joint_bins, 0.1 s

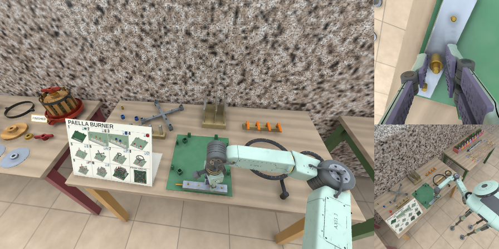R joints 29 95 -82 119 -82 94 -21, 587 219 53, 0 0 -100, 93 37 0, 23. Torso joints 613. Base. Camera 250 257 785, 69 12 -72, 14 -99 -3

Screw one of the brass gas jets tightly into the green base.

128 126 129 128 127 130 88 48 128 128 128 128
